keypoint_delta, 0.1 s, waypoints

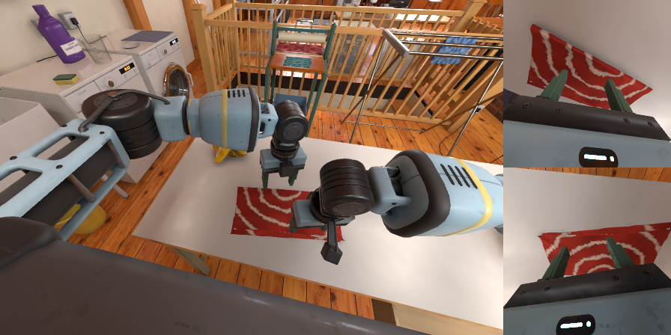R 144 441 171, -1 100 8, -100 0 -7, 70. L 80 436 304, 0 100 -7, 99 1 17, 70. Base. Head 12 50. Camera 1315, 0 77 64, 100 0 0

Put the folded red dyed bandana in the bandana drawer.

R465518521502500481502500505 L525524499497500485495499525 B500500500 E498500
